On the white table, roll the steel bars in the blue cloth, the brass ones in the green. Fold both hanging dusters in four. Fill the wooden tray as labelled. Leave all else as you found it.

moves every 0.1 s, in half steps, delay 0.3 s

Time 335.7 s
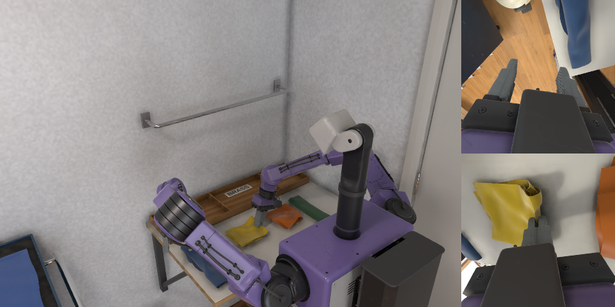C527 R519747568475595482578531554003e607660558 L449717500501600500600499508064e466629425

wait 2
R495478496
R492454494501500498500
R488430493502500497500
R486418492504500495500
R489412494504500495500
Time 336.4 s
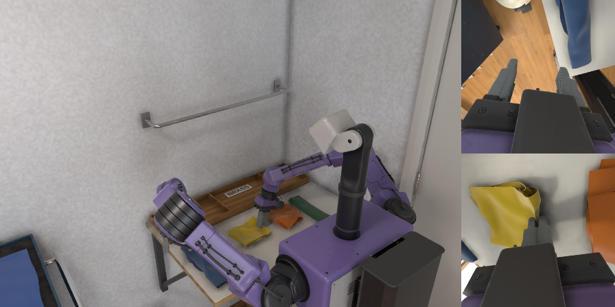C527 R520747569475595482578531554003e608660558 L449717500501600500600499508064e466629425

R493406499507500495500e504458482
R498400506508500496500
R500396510512502497500
R502402514514502498500
R504412518517502498500
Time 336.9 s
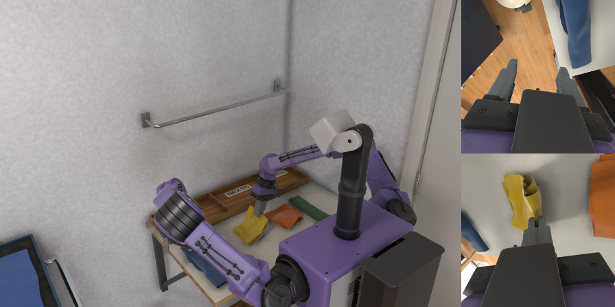C527 R518730568477596486579527555003e608651554 L449717500501600500600499508064e466629425

R506426525517502498500
R508440529516502500500e510476485
R507460523511502499500e506488492
hold
hold
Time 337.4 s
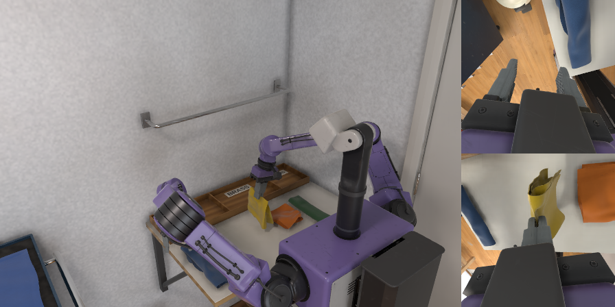C527 R519710572479598497580519557003e610642549 L449717500501600500600499508064e466629425

hold
hold
Re498490493
Re489474479
Re480456464
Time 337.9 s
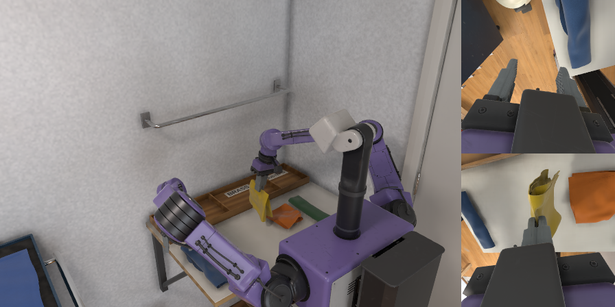C527 R519707573479598500581517557003e610642549 L449717500501600500600499508064e466629425

Re471448452
Re467448448
Re467454448
hold
hold
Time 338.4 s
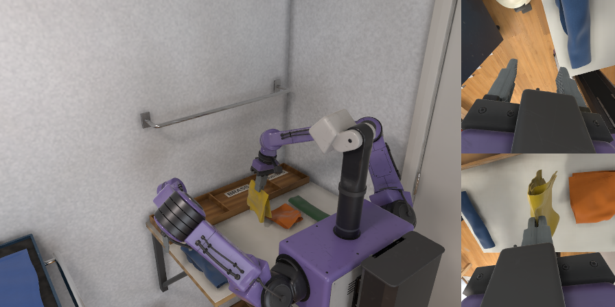C527 R519708573479598500580517557003e606634542 L449717500501600500600500508064e466629425

hold
hold
B501500500
B510500500
R500500500 B525500500
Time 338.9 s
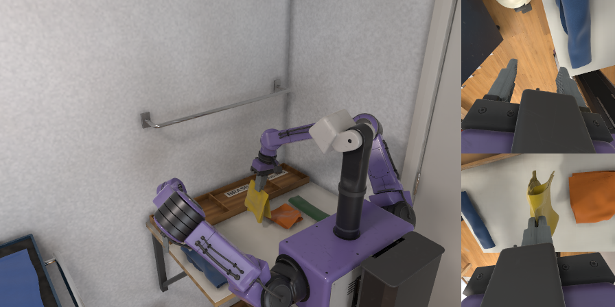C527 R519708573479598500581517557003e603631538 L449717500501600500600500508064e466629425

B542500501
B554500501
B559500501
B557500501
L502498497 B548500501
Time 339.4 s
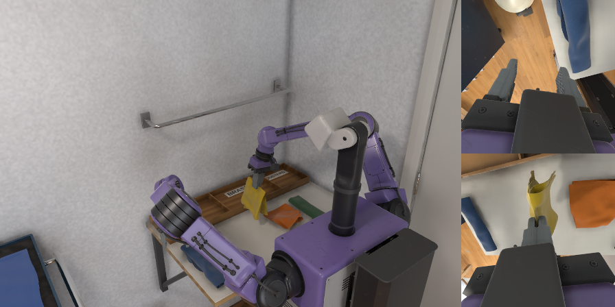C527 R511707585479598500580517557003e595631550 L441716511500600500600500509064e458629436

B534500500
B517500500
hold
hold
hold
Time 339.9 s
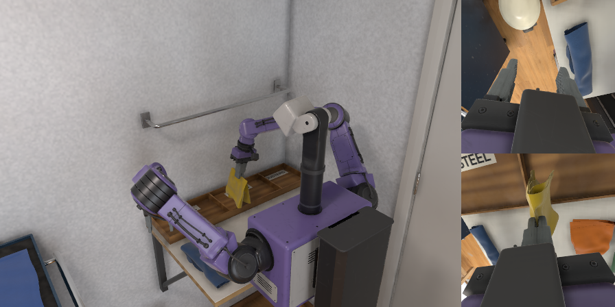C527 R499708603479598500580517557003e583631567 L429717529501600499600499509064e446629453

hold
hold
hold
hold
hold
